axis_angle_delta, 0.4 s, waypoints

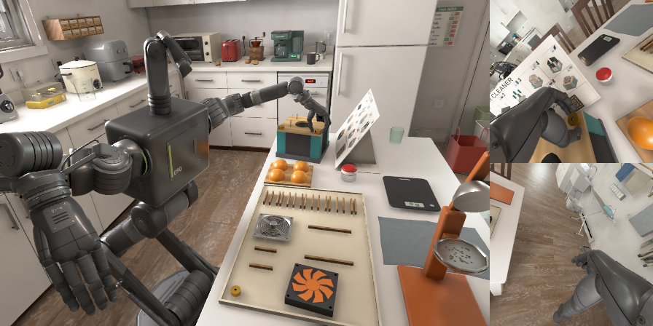R 274 -455 1068, 0 0 -100, 94 -35 0, 96, tips 15 -12 123, 21 106 124, 4 106 125, -13 107 122, -28 104 102. L 334 636 916, 0 0 -100, -98 -22 0, 33, tips 16 -23 124, 24 -71 125, 6 -70 125, -10 -41 64, -22 -40 57. Base. Camera 676 -637 1452, -44 76 -47, 88 47 -6

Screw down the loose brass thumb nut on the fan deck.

left position: 0.1 0.0 0.0; rotation: 0.00 0.00 1.00 44.8; gripper: 3.2; thumb: 0.0 0.0 0.0; index: 0.0 0.0 -0.1; middle: 0.0 0.0 0.0; ring: 0.0 0.1 0.2; little: 0.0 0.0 0.2
base: 0.0 0.0 0.0
